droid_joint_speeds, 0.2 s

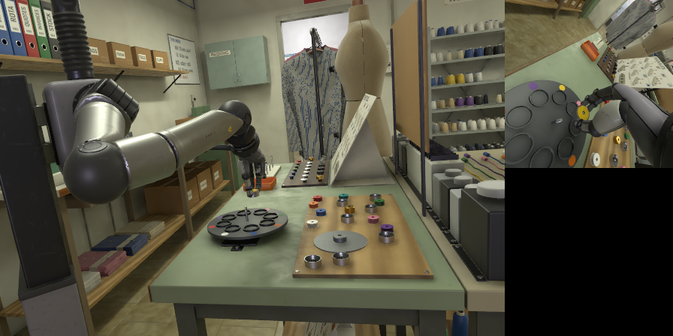R joints 131 119 49 136 -94 -65 -20, 337 -258 86, 0 0 -100, 76 65 0, 23, tips 12 21 104, 20 56 106, 5 56 105, -9 36 47. Torso joints 805. Base. Camera -76 -975 304, 49 85 -20, 85 -52 -11

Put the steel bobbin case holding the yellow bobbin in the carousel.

[0.04, -0.36, -0.49, -0.01, 0.03, 0.34, -0.28, 0.90, 0.000, 0.000, 0.000, 0.000, 0.000, 0.000, 0.000, 0.000, 0.000, 0.000, 0.000, 0.000, -0.001, 0.000, 0.000, 0.00]
